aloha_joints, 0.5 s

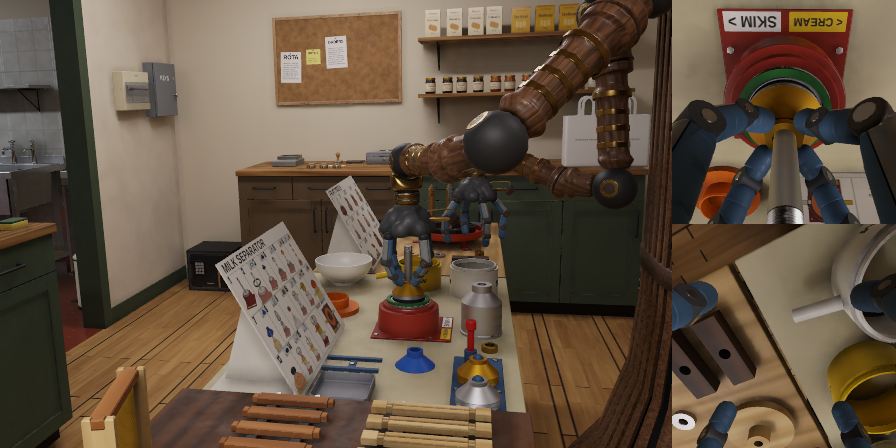R joints 50 -15 -26 125 -7 -112 -49, 399 -350 920, -1 0 -100, 93 36 -1, 148, tips 0 -84 179, 84 0 179, 0 84 179, -83 0 179. L joints 45 54 -107 104 51 -85 22, 552 103 909, 0 0 -100, -72 70 0, 31, tips 0 25 178, 25 1 179, 0 -25 178, -25 0 178. Torso joints 554. Base. Camera 382 1612 1337, 22 -96 -19, -98 -22 -3
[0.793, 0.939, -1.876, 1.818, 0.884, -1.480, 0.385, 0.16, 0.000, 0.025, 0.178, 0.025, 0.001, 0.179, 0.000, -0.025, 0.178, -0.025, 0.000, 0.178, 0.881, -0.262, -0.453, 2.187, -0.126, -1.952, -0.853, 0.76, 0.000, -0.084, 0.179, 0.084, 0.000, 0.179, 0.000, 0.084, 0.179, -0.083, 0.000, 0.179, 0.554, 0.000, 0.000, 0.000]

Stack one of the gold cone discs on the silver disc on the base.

[0.792, 0.939, -1.875, 1.818, 0.884, -1.480, 0.385, 0.18, 0.000, 0.028, 0.178, 0.028, 0.001, 0.179, 0.000, -0.027, 0.178, -0.027, 0.000, 0.179, 0.881, -0.262, -0.453, 2.187, -0.126, -1.952, -0.853, 0.76, 0.000, -0.084, 0.179, 0.084, 0.000, 0.179, 0.000, 0.084, 0.179, -0.084, 0.000, 0.179, 0.554, 0.000, 0.000, 0.000]
